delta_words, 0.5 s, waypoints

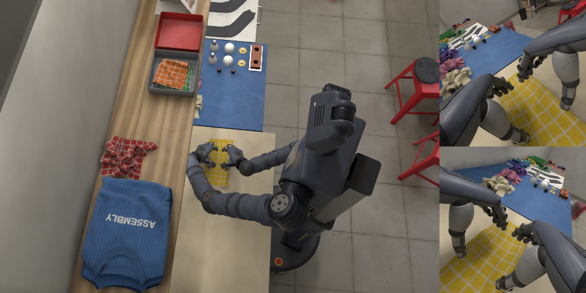R 53 1727 670, -34 94 3, -9 -7 99, 86, tips 15 -4 124, 21 97 126, 3 97 126, -13 98 122, -27 96 107. L -14 1728 678, 26 96 -4, -32 5 -95, 87, tips 15 4 124, 21 -98 126, 4 -97 125, -13 -98 121, -27 -96 106. Base. Camera 1784, 1 92 39, 100 -1 0

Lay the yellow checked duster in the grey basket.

R right 1 down 36 cw 1t500500500i500500500m500500500r500500500l499503499 L right 1 down 36 close 1t500500500i500500500m500500500r500501500l500499500 B500500500
